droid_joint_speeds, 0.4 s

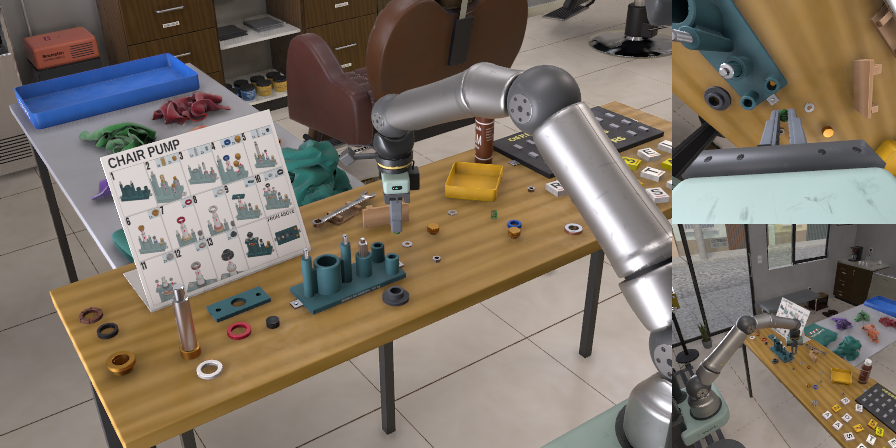R joints -1 45 3 72 -3 64 -55, 672 36 84, 0 0 -100, 86 -50 0, 11. Torso joints 505. Base. Camera -423 766 861, 76 -41 -51, -51 -86 -6

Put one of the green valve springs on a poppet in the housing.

[-0.13, 0.06, 0.01, -0.13, -0.01, 0.08, 0.14, 1.00, 0.000, 0.000, 0.000, 0.000]
